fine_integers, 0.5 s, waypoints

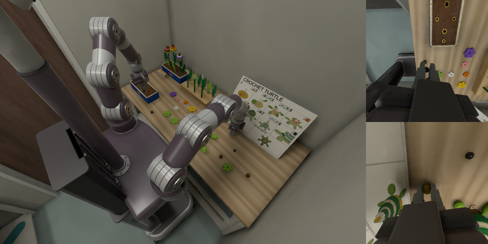R 566 -127 22, 1 1 -100, -97 -26 -1, 21. L 297 429 176, 2 6 -100, 98 -21 0, 13. Base. Camera -7 -387 876, 36 49 -79, 77 -64 -4
56623,-12662,2233,-24867,19027,-60,2102,29654,42886,17640,-24148,-19538,-773,1284,0,0,0

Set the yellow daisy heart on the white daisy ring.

45128,-2276,11619,-28352,13376,-28,41,29599,42911,17648,-24149,-19538,-775,5,4,-3,3
